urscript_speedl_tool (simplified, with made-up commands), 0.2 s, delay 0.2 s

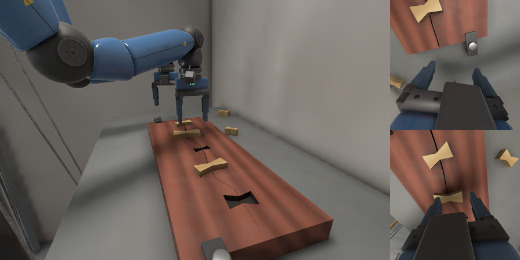R -13 174 593, 0 100 0, 99 0 17, 69. L -114 167 800, 0 100 0, -99 0 12, 92. Base. Camera 228, -1 34 94, 100 3 0

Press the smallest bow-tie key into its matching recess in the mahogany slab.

right: speedl(in_tool([0.000, 0.000, 0.000, 0.00, 0.00, 0.00]), a=5)
right: rq_move(68)
left: speedl(in_tool([0.000, 0.000, 0.000, 0.00, 0.00, 0.00]), a=5)
left: rq_move(6)
set_base([-0.038, 0.072, -0.61])
